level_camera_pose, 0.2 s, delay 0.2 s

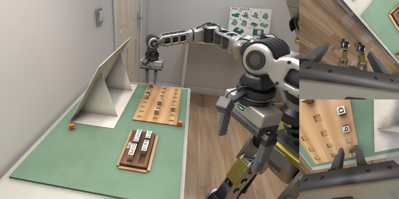R 25 500 1075, 0 100 0, -98 0 19, 29. L 209 333 385, 0 100 0, -33 0 95, 110. Base. Camera 570, 2 49 87, 100 -3 0
R506625519500600500402500519029 L552583346500600500467500595110 B500500500

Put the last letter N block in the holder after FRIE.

R507627526500600500402500519029
